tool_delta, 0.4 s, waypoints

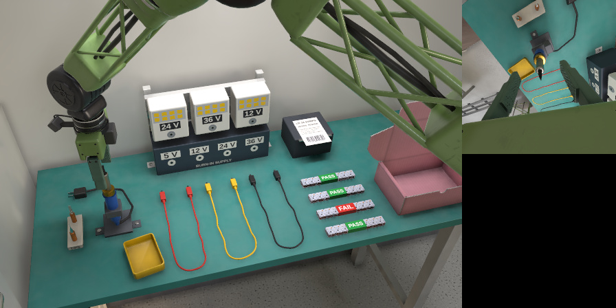R -288 730 742, 0 100 0, -8 0 100, 75. Base. Camera 931, 0 67 74, 100 0 0

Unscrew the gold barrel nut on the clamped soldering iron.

R500500534500500511480 B500500500
